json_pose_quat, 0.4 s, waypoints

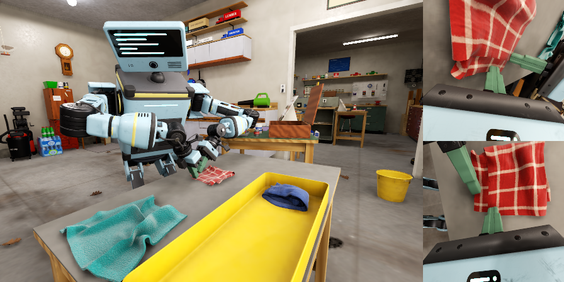R 464 24 17, -17 44 -88, 93 35 -1, 0. L 416 72 16, 23 -61 -76, 26 -71 65, 0. Base. Camera 1165 -348 302, -83 54 -18, 55 84 -2
{"right": {"position": [0.464, 0.024, 0.017], "rotation": [0.202, -0.552, -0.798, -0.135], "gripper": 0.000}, "left": {"position": [0.416, 0.072, 0.016], "rotation": [0.341, 0.923, 0.166, 0.061], "gripper": 0.000}, "base": [0.000, 0.000, 0.000]}

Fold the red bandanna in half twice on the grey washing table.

{"right": {"position": [0.450, 0.025, 0.015], "rotation": [0.203, -0.552, -0.798, -0.133]}, "left": {"position": [0.416, 0.072, 0.014], "rotation": [0.339, 0.924, 0.167, 0.060]}}
